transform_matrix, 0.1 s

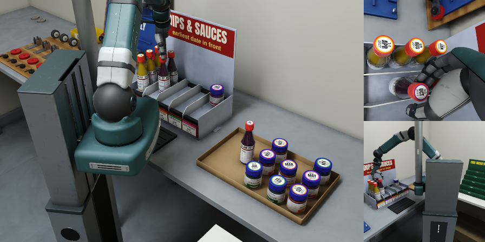R 80 561 242, 14 -39 -91, -17 89 -41, 43, tips 15 18 125, 24 76 126, 7 76 126. Base. Camera 390 -868 963, -14 80 -58, 99 15 -3
matrix: -0.975 -0.173 0.143 0.080 -0.216 0.894 -0.393 0.561 -0.060 -0.414 -0.908 0.242; gripper: 0.043; thumb: 0.015 0.018 0.125; index: 0.024 0.076 0.126; middle: 0.007 0.076 0.126
base: 0.000 0.000 0.000

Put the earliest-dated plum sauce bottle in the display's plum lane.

matrix: -0.975 -0.171 0.146 0.080 -0.215 0.894 -0.392 0.562 -0.063 -0.414 -0.908 0.259; thumb: 0.015 0.018 0.124; index: 0.024 0.077 0.125
